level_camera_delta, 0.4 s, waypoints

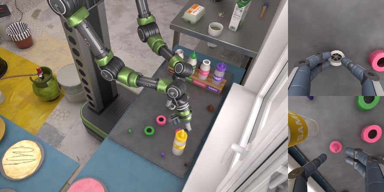R 177 1060 620, 0 100 0, -56 -1 83, 41, tips 0 -30 145, 12 29 146, -12 28 146. L 150 1105 785, 0 100 0, -60 0 -80, 23, tips 0 20 145, 12 -19 146, -12 -20 147. Base. Camera 1137, -1 79 61, 100 1 0

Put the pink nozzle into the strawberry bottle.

R500504500500501500499t500500500i500500500m500500500 L501501500500500500484t500490497i500508498m500510498 B500500500
